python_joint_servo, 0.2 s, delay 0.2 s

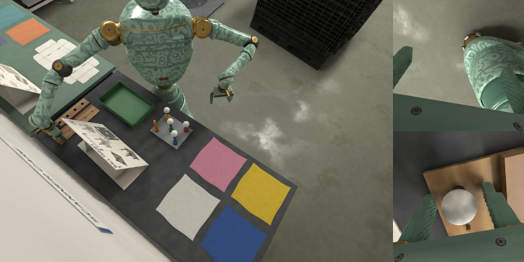R joints 64 65 -90 40 125 -74 38, 398 -663 28, -2 0 -100, -71 -70 1, 58. L joints 28 74 -45 128 95 -99 79, 322 340 100, 0 0 -100, 0 -100 0, 110. Torso joints 367. Base. Camera 1107 8 1227, -46 11 -88, 16 99 4
right.servo_j([1.125, 1.140, -1.573, 0.699, 2.174, -1.292, 0.658])
right.gripper.move(0.058)
left.servo_j([0.492, 1.294, -0.789, 2.236, 1.666, -1.737, 1.385])
left.gripper.move(0.110)
torso.move(0.367)
base.move(0.000, 0.000, 0.000)

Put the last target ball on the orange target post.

right.servo_j([1.125, 1.135, -1.572, 0.690, 2.176, -1.295, 0.655])
right.gripper.move(0.001)
